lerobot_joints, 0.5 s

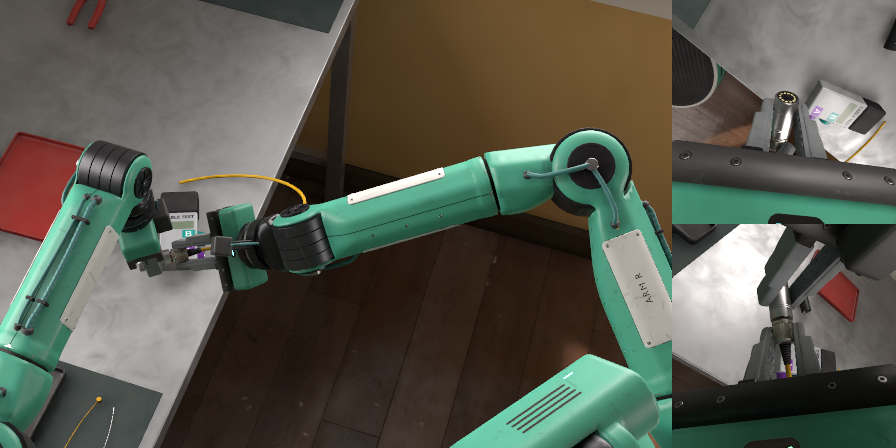R joints 113 0 -108 89 -115 28 11, 619 263 133, 48 69 -54, 77 -4 63, 19. L joints 105 51 -88 90 104 -99 -51, 622 310 136, 1 -11 -99, 100 -3 1, 22. Torso joints 480. Camera -179 367 1345, 53 -22 -82, -33 -94 4
{"right_j1.pos": 113.4, "right_j2.pos": 0.3, "right_j3.pos": -108.5, "right_j4.pos": 88.5, "right_j5.pos": -114.7, "right_j6.pos": 28.2, "right_j7.pos": 11.3, "right_grip.pos": 18, "left_j1.pos": 104.7, "left_j2.pos": 50.9, "left_j3.pos": -88.0, "left_j4.pos": 89.9, "left_j5.pos": 103.8, "left_j6.pos": -98.8, "left_j7.pos": -50.8, "left_grip.pos": 20, "t1.pos": 479.8}

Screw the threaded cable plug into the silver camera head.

{"right_j1.pos": 100.2, "right_j2.pos": -0.2, "right_j3.pos": -90.8, "right_j4.pos": 70.0, "right_j5.pos": -65.7, "right_j6.pos": 49.0, "right_j7.pos": -22.9, "right_grip.pos": 8, "left_j1.pos": 104.7, "left_j2.pos": 50.9, "left_j3.pos": -88.1, "left_j4.pos": 89.9, "left_j5.pos": 103.7, "left_j6.pos": -99.0, "left_j7.pos": -50.9, "left_grip.pos": 0, "t1.pos": 480.7}
